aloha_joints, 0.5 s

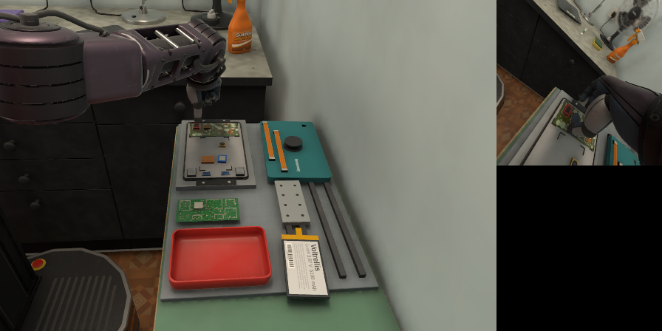R joints 91 30 -101 90 114 -49 -41, 495 9 936, 0 -1 -100, 1 100 -1, 15, tips 14 20 90, 14 59 91, 6 36 62, -8 34 56, -18 33 50. Torso joints 652. Base. Camera 520 -646 1317, 10 78 -61, 99 -9 5
[1.589, 0.524, -1.762, 1.566, 1.992, -0.863, -0.709, 0.18, 0.014, 0.020, 0.090, 0.014, 0.059, 0.091, 0.006, 0.036, 0.062, -0.008, 0.034, 0.056, -0.018, 0.033, 0.050, 0.652, 0.000, 0.000, 0.000]

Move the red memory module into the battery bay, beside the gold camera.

[1.588, 0.512, -1.760, 1.565, 1.985, -0.857, -0.696, 0.19, 0.014, 0.020, 0.090, 0.014, 0.059, 0.091, 0.006, 0.036, 0.062, -0.008, 0.034, 0.055, -0.017, 0.033, 0.050, 0.652, 0.000, 0.000, 0.000]
